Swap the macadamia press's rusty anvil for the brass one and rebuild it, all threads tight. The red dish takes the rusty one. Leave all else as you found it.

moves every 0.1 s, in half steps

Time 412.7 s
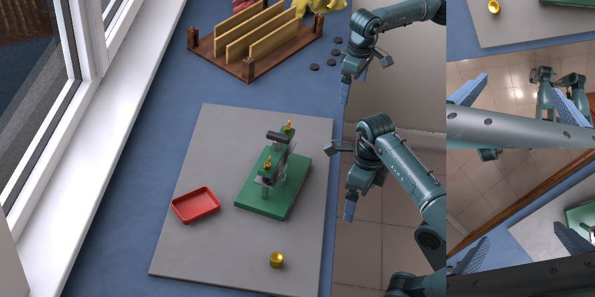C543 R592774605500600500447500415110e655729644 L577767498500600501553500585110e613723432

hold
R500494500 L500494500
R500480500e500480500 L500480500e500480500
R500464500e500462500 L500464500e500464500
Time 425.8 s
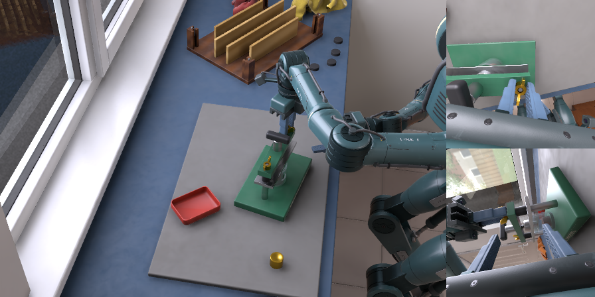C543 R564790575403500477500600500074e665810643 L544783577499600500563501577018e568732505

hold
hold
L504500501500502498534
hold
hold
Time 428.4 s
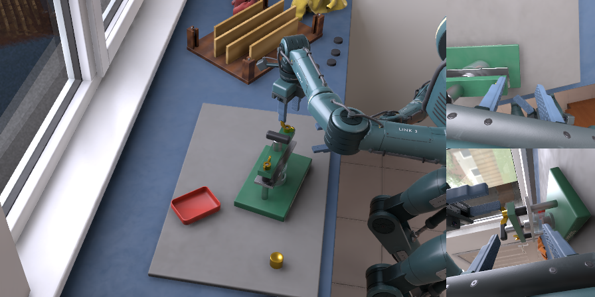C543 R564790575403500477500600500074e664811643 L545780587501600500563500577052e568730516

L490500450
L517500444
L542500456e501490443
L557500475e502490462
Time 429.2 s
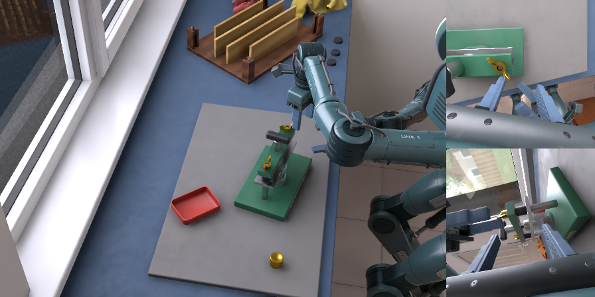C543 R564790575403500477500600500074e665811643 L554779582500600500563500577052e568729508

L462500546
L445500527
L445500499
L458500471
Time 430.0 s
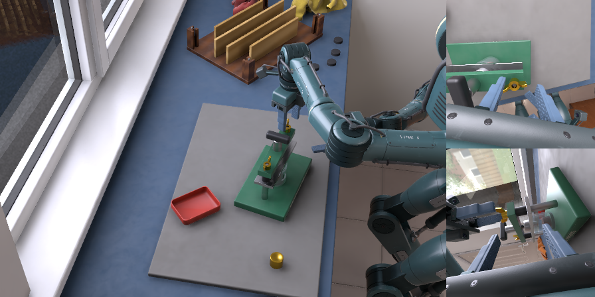C543 R564789575403500477500600500074e665810643 L546779578500600500563500577052e568730505

L556500495
L545500524
L521496546
L495498556
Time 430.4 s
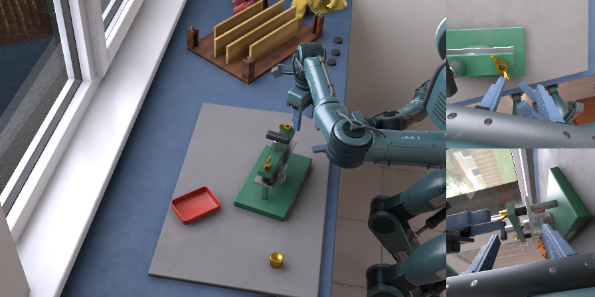C543 R564790575403500477500600500074e664810643 L554779581500600500563500577052e568729507

L468500549
L448500534
L444500507
L453500478
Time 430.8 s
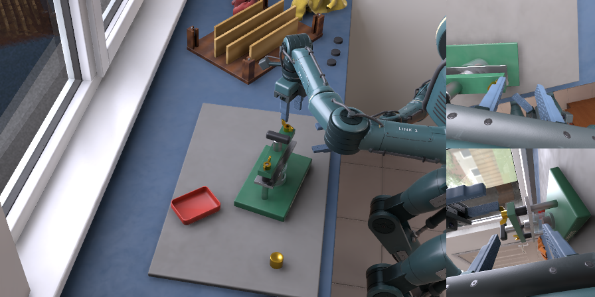C543 R564790575403500477500600500074e664810643 L546779588501600500563500577052e568730516

L475500457
L501500445e499492443
Re500500500 L529500450e500492439
L551498464
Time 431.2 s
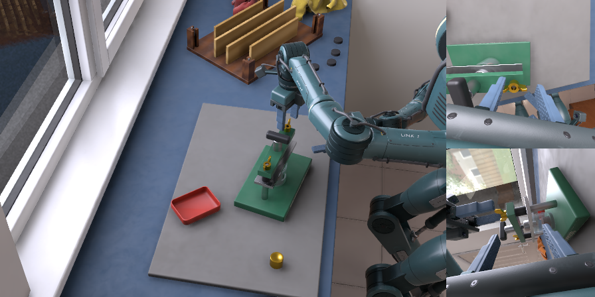C543 R564790575403500477500600500074e664811643 L545779578500600500563500577052e568729506

L557498489
L550500518
L532500528
L517500517
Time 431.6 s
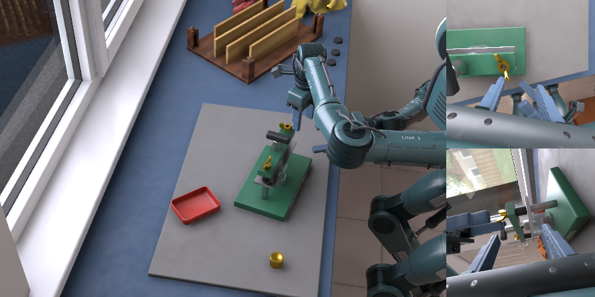C543 R564790575403500477500600500074e664810643 L555779580500600500563500577052e568729505

hold
hold
hold
L490500525
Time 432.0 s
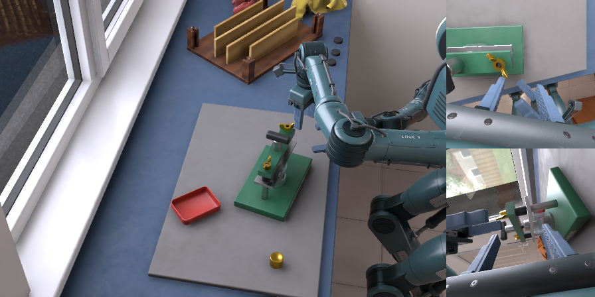C543 R564790575403500477500600500074e664810643 L555779580500600500563500577052e568729506

L476500547
L458500548
L447500528
L448500497
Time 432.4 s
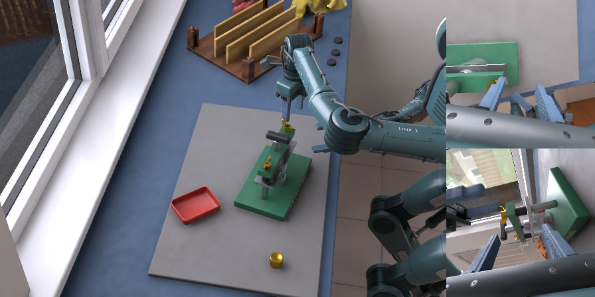C543 R564790575403500477500600500074e664810643 L547779588501600500563500577052e568729516

L458500473
L483500455
L509498447e500492441
L536498453
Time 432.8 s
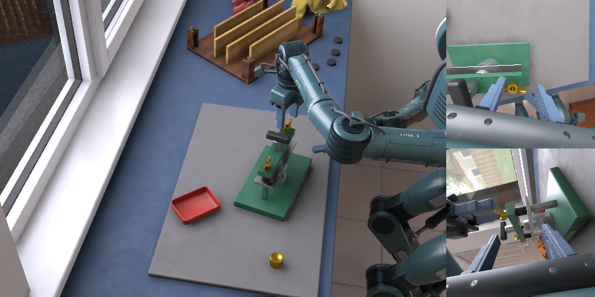C543 R564790575403500477500600500074e664810643 L545779579500600500563500577052e568729509

L552498470
L555500497
L545500524
L521500544
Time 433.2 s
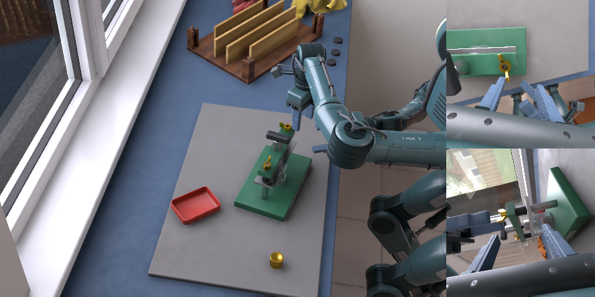C543 R564790575403500477500600500074e664811643 L555778580500600500564500577052e568729504

L495500554
L466500545
L453500529
L458500511
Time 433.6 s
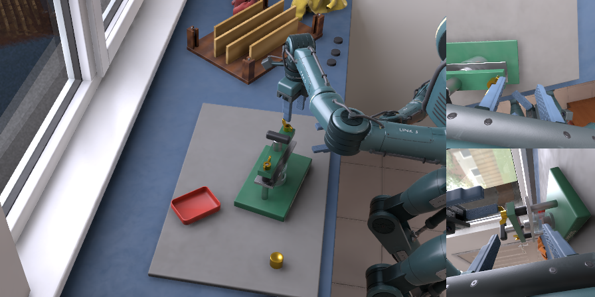C543 R564790575403500477500600500074e664811643 L548778588501600500563500577052e568729515

L473500502
L490490500
L500482498
L501482482
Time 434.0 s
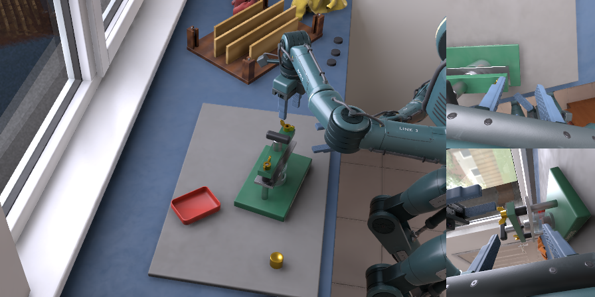C543 R564790575403500477500600500074e664811643 L546776587500600500564500577052e568728516

L494490461e499488459
L488498447
L490506448
L493522466
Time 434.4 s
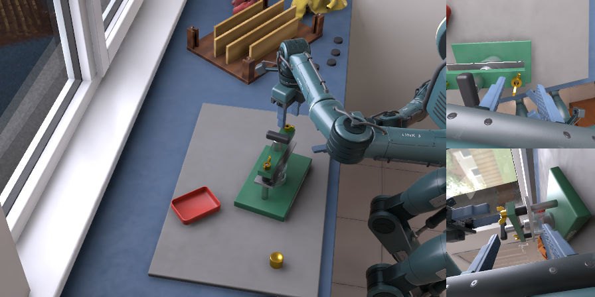C543 R564790575403500477500600500074e664810643 L544776577500600500563500577052e568728507

L496532485
L499530496
L500516498
hold
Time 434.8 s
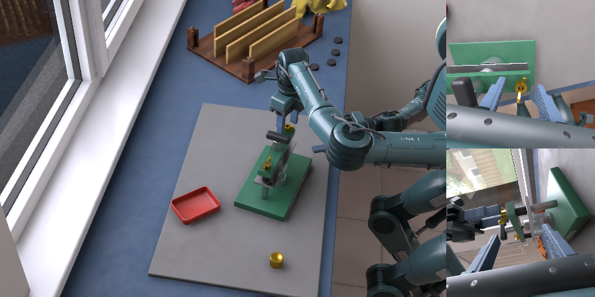C543 R564790575403500477500600500074e664810643 L544781576500600500563500577052e568730505

hold
hold
L500500500500500500460
L500500500500500500460
L500500500500500500460
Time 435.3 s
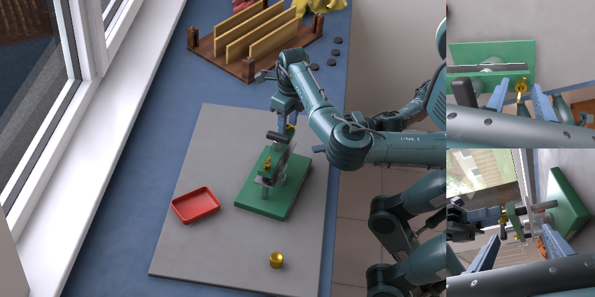C543 R564790575403500477500600500074e664810643 L544781576500600500563500577035e568730505

L500500500500500500460
hold
hold
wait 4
L500496500
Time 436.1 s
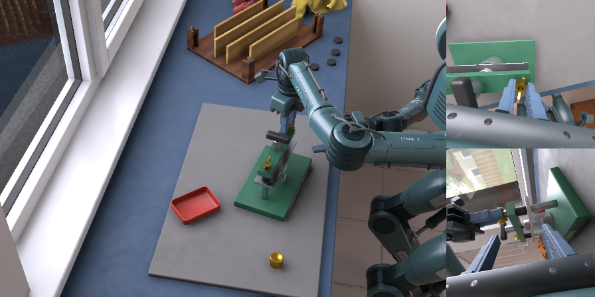C543 R564790575403500477500600500074e664810643 L544781576500600500563500577018e568730505

L500492500
L500492500
hold
hold
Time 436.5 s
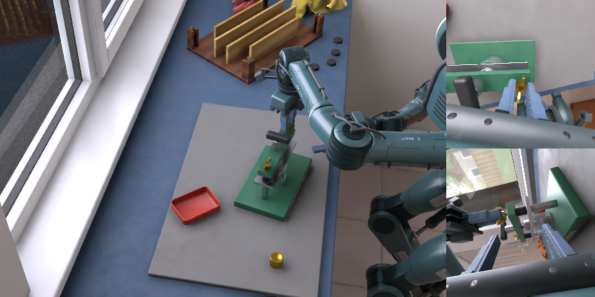C543 R564790575403500477500600500074e664810643 L544780576500600500563500577018e568730505

L500486500
L500470500
L501452494500502500500
L505442483500504500500
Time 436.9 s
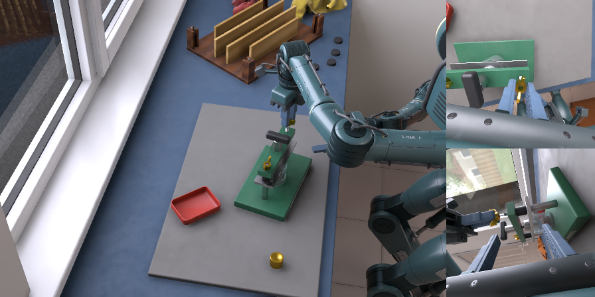C543 R564790575403500477500600500074e664810643 L544774576500600500564500577018e568727505

L513452458500508500500
L521470433500512500500e511480431
L528488415500516500500e517490412
L532494406500518500500
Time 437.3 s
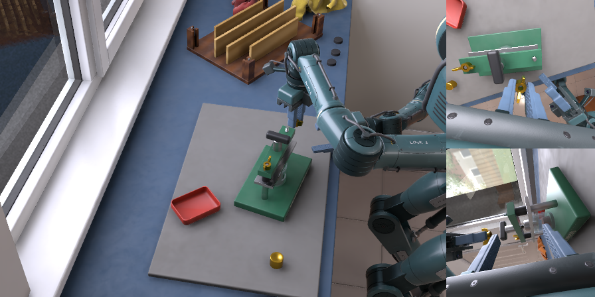C543 R564790575403500477500600500074e664810643 L548767563499600500570500571018e570724491

L532500402498518500500
L532504402498518498500
L531516410498518498500
L527532423500516500500
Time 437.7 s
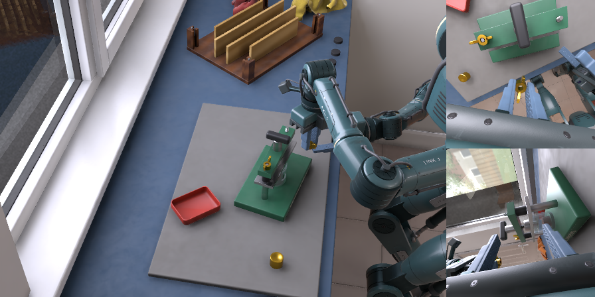C543 R564790575403500477500600500074e664810643 L555768543500600500579500561018e577727472

L517558448500510500500
L509580471
L504596488498502498500
L503602496e503536494
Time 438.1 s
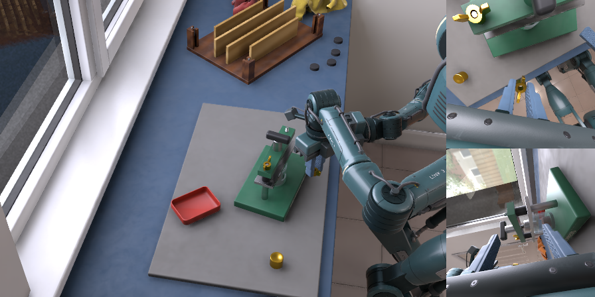C543 R564790575403500477500600500074e664810643 L557784535500600500582500557018e581734464

L502602500e503536496
L500600502e500538502
L500596502502500500500e502540500
L500584500e502532502
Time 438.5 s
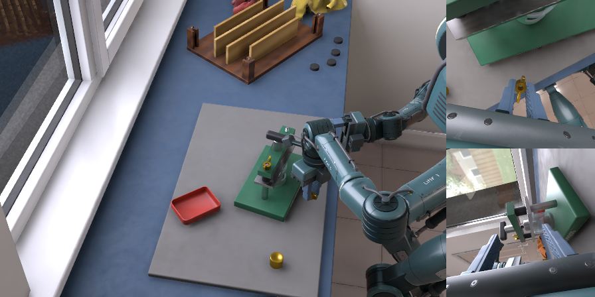C543 R564790575403500477500600500074e664810643 L557806535501600500582500557018e582742464

L500560500e502524502
L500538500e499516506
L500524500
L500518500
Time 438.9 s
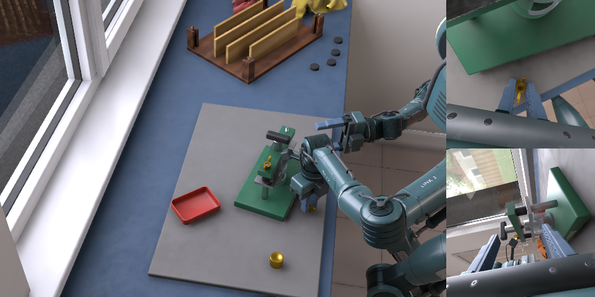C543 R564790575403500477500600500074e664810643 L557816535500600500582500557018e582746465

L500510500
hold
hold
L500504500
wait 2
R482500497 L500506500500500500522
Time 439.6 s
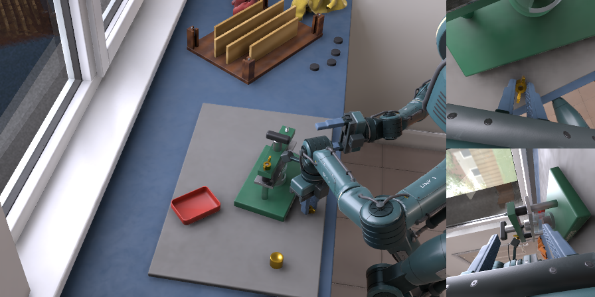C543 R564789575403500477500600500074e664810643 L557817535500600500582500557018e582747465

R463502492498500498500 L500502500
R447500487 L500486500
R438502486 L500464500
R436502485 L498440500
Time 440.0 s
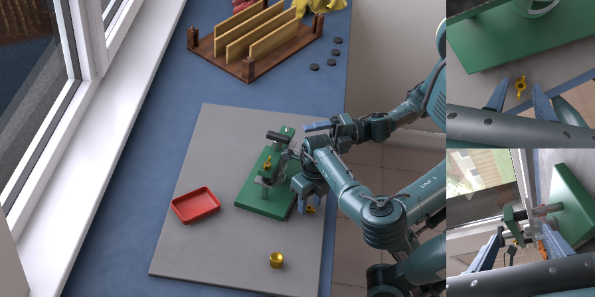C543 R554790572403501477501600499074e656810639 L557814535500600500582500557040e582746465

R438500486 L500420500
R449500488 L500402500
R463500492 L500396500
R471500493e487500494 L498394500e498452500
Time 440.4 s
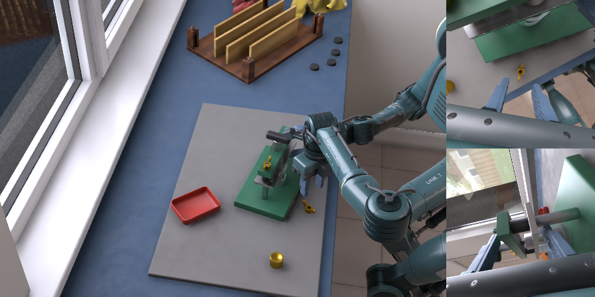C543 R543790570403501477501600500074e647809635 L557794535500600500582500557040e582738464

R475500494e479494492 L496398501498504500500
Re484496497 L483410503498516500500
R496500499 L468428507500532500500
L443454513500556500500
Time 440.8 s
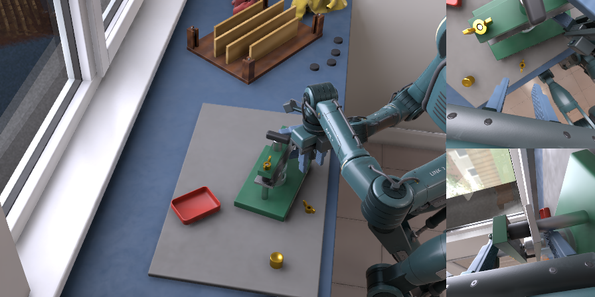C543 R539790569403501477501600499074e644808634 L554775536500600500588500547040e581730466

L422474520500578500500
L413492522500590500500
L414498520500590502500e475494551
L426502516502576502500
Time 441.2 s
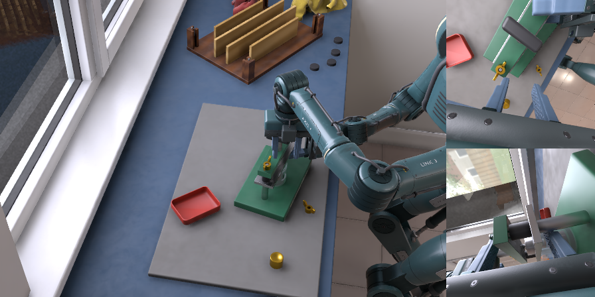C543 R539790569403501477501600499074e644808634 L537771540501600500599499489040e575729476

L443504513502558502500
L466510507500536502500
L483514503500516502500
L494512501500506502500
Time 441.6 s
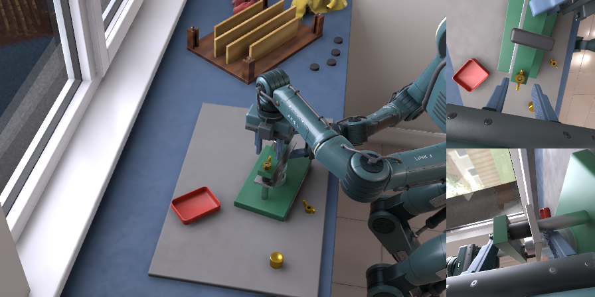C543 R539790569403501477501600499074e644808634 L529773542501600500592499460040e573730481

hold
hold
hold
R500500500498502500460 L500510498500498500500
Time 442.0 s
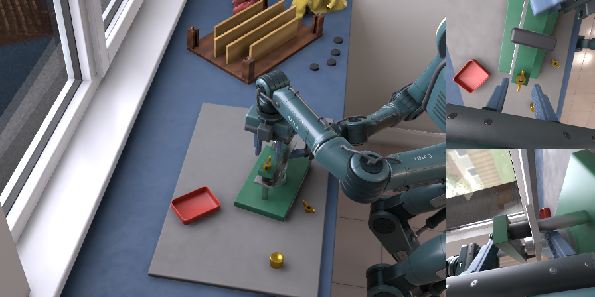C543 R539790569403501477501600499074e644808634 L529774542500600500591500459040e573730481

R500500500498502500460 L501520496500496500500
R500500500500500500460 L501530496
R500500500500500500460 L500532500
R500500500500500500460 L502530500
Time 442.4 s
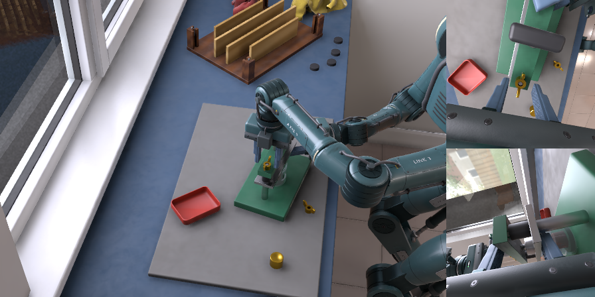C543 R539790569403500477501600499052e644809634 L529780541500600500592500461040e573732481

R500500500500500500460 L502522500
R500500500500500498460 L500514500
R500500500500500498460
hold
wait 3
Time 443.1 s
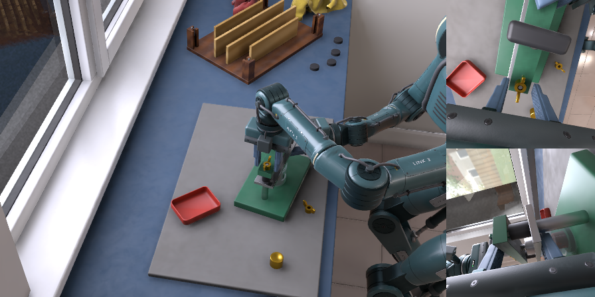C543 R539790569403500477500600499052e644809633 L529782541500600500592500461040e573734480

hold
L500498500500500500460
hold
L500500500
hold
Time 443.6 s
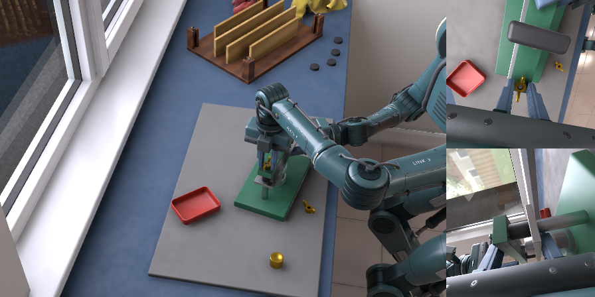C543 R539790569403500477500600499052e644809633 L529782541500600500592500461019e573734480

hold
hold
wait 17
L502500500500488500500
L502500500500472500500
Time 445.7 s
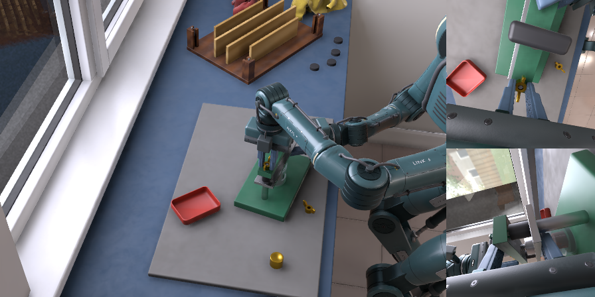C543 R539790569403500477500600499052e644809633 L529782541500600500593500464018e573734480

L502500500500452500500
L500500500500436500500e500498500
L500500500500422498500
L500500500500414498500
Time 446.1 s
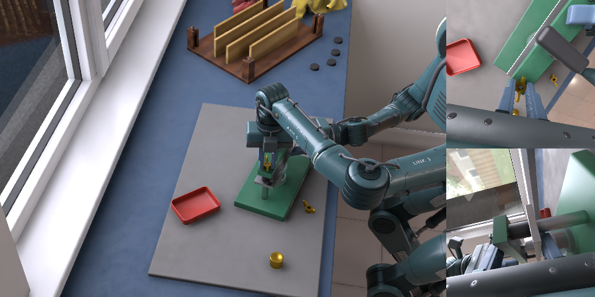C543 R539790569403500477500600499052e645808633 L529782541500600500600500506018e573734480

L500500500500418498500e503496496
L500500500500430498500
L500500500500448498500
L500500500500466498500
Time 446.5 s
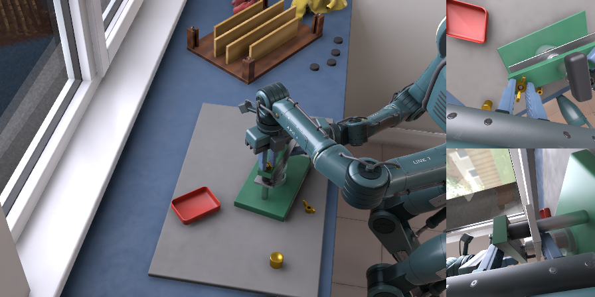C543 R539790569403500477501600499052e645808633 L529782541500600500584501554018e573733480

L500500500500482498500
hold
hold
hold
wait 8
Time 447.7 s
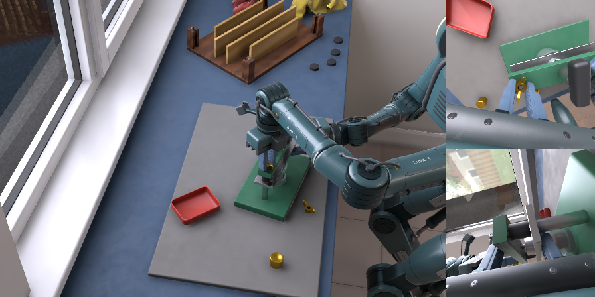C543 R539790569403501477501600499052e645808633 L529782541500600500580501561018e573734480

L500500500500500498534
hold
hold
hold
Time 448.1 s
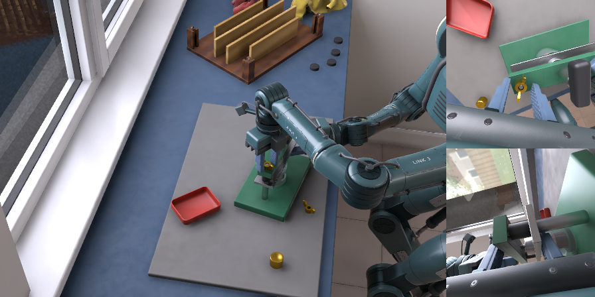C543 R539790569403501477501600499052e645808633 L529782541500600500580500561040e573734480

hold
hold
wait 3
L500496500
L498490500
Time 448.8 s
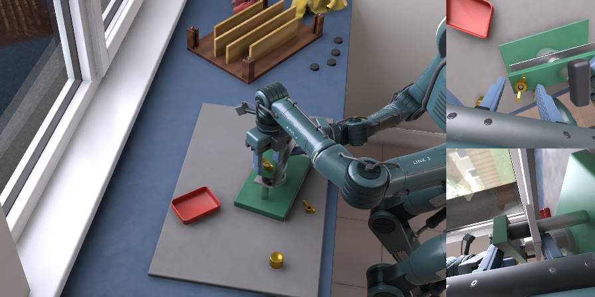C543 R539790569403500477501600499052e645808633 L529782541501600500580500561052e573733481

L494486497
L486488498
L477494502
L468498509
